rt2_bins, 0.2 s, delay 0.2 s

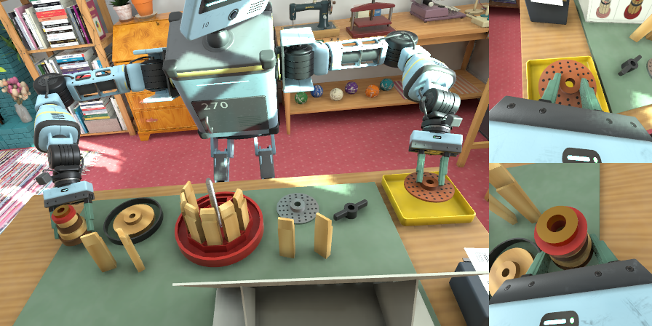R 600 -381 57, 73 22 -65, 29 -96 0, 71. L 489 546 76, 73 -24 -64, -32 -95 0, 37. Base. Camera 1116 170 644, -79 -11 -60, -6 99 -12

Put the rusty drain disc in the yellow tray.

0 128 128 128 128 128 128 112 127 128 116 128 128 128 193 128 128 128
